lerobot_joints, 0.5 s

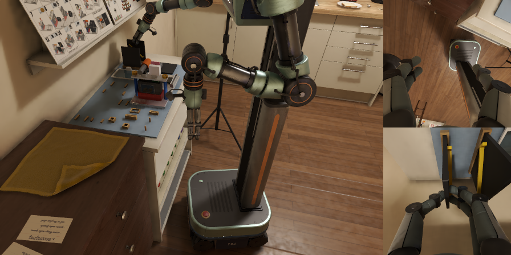R joints 10 46 52 57 -42 -107, 510 -662 146, 51 -15 -85, 27 96 0, 2, tips 0 -10 145, 12 9 146, -12 9 146. L joints -28 8 139 7 -110 96, 253 251 222, 0 0 -100, 0 -100 0, 100, tips 0 60 146, 12 -58 147, -12 -58 147. Torso joints 900. Base. Camera 330 958 789, -8 -77 -63, -100 9 2
{"right_j1.pos": 9.5, "right_j2.pos": 46.3, "right_j3.pos": 52.3, "right_j4.pos": 56.8, "right_j5.pos": -42.1, "right_j6.pos": -106.5, "right_grip.pos": 2, "right_thumb_x.pos": 0.0, "right_thumb_y.pos": -10.1, "right_thumb_z.pos": 145.1, "right_index_x.pos": 11.5, "right_index_y.pos": 9.5, "right_index_z.pos": 146.3, "right_middle_x.pos": -11.5, "right_middle_y.pos": 9.4, "right_middle_z.pos": 146.2, "left_j1.pos": -28.1, "left_j2.pos": 8.0, "left_j3.pos": 138.7, "left_j4.pos": 7.5, "left_j5.pos": -110.3, "left_j6.pos": 96.4, "left_grip.pos": 79, "left_thumb_x.pos": 0.0, "left_thumb_y.pos": 59.5, "left_thumb_z.pos": 145.7, "left_index_x.pos": 11.5, "left_index_y.pos": -57.8, "left_index_z.pos": 146.8, "left_middle_x.pos": -11.5, "left_middle_y.pos": -57.8, "left_middle_z.pos": 146.8, "t1.pos": 900.2, "forward.pos": 0.0, "left.pos": 0.0, "turn_left.pos": 0.0}

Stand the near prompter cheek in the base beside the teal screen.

{"right_j1.pos": 8.1, "right_j2.pos": 47.8, "right_j3.pos": 55.4, "right_j4.pos": 56.8, "right_j5.pos": -43.2, "right_j6.pos": -103.9, "right_grip.pos": 0, "right_thumb_x.pos": 0.0, "right_thumb_y.pos": 22.0, "right_thumb_z.pos": 124.1, "right_index_x.pos": 11.5, "right_index_y.pos": -15.8, "right_index_z.pos": 131.9, "right_middle_x.pos": -11.5, "right_middle_y.pos": -16.0, "right_middle_z.pos": 131.8, "left_j1.pos": -28.1, "left_j2.pos": 8.0, "left_j3.pos": 138.7, "left_j4.pos": 7.5, "left_j5.pos": -110.3, "left_j6.pos": 96.4, "left_grip.pos": 80, "left_thumb_x.pos": 0.0, "left_thumb_y.pos": 58.7, "left_thumb_z.pos": 145.3, "left_index_x.pos": 11.5, "left_index_y.pos": -57.7, "left_index_z.pos": 147.0, "left_middle_x.pos": -11.5, "left_middle_y.pos": -57.7, "left_middle_z.pos": 147.0, "t1.pos": 900.3, "forward.pos": 0.0, "left.pos": -0.1, "turn_left.pos": 0.0}
